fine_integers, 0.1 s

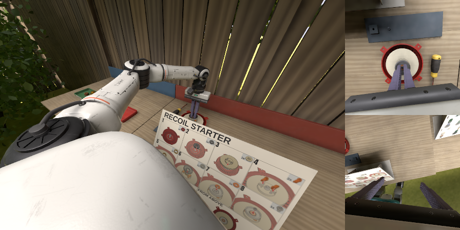R 418 -139 364, 0 0 -100, 0 -100 0, 128. L 549 438 68, -1 1 -100, -42 91 2, 9. Base. Head 54 39. Camera 120 69 518, 45 63 -63, 81 -59 0
41804,-13856,36357,-31407,0,-9,12800,54866,43757,6818,6732,-30565,-220,921,0,0,0,9438,6846

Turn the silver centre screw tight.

41832,-13825,36353,-31411,-1,-4,12800,54789,43692,6513,6048,-30626,-154,0,-21,-2,-2,9435,6846
